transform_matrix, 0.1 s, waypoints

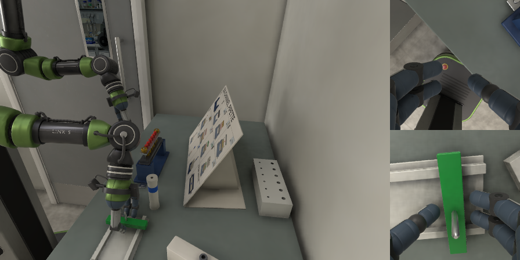R 380 -297 30, 1 3 -100, 34 94 3, 30, tips 0 -24 145, 12 23 146, -12 23 146. L 365 109 120, 11 13 -99, 37 -93 -8, 26, tips 0 22 145, 12 -21 147, -12 -21 147. Base. Camera 471 -734 533, 19 86 -47, 98 -20 2
right matrix: -0.941 0.339 0.009 0.380 0.339 0.940 0.032 -0.297 0.002 0.033 -0.999 0.030; gripper: 0.030; thumb: 0.000 -0.024 0.145; index: 0.012 0.023 0.146; middle: -0.012 0.023 0.146
left matrix: 0.922 0.372 0.106 0.365 0.358 -0.925 0.126 0.109 0.145 -0.078 -0.986 0.120; gripper: 0.026; thumb: 0.000 0.022 0.145; index: 0.012 -0.021 0.147; middle: -0.012 -0.021 0.147
base: 0.000 0.000 0.000

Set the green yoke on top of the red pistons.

right matrix: -0.938 0.347 0.014 0.379 0.348 0.937 0.027 -0.297 -0.003 0.030 -1.000 0.029; gripper: 0.022; thumb: 0.000 -0.020 0.145; index: 0.012 0.019 0.146; middle: -0.012 0.019 0.146
left index: 0.012 -0.022 0.147; middle: -0.012 -0.022 0.147
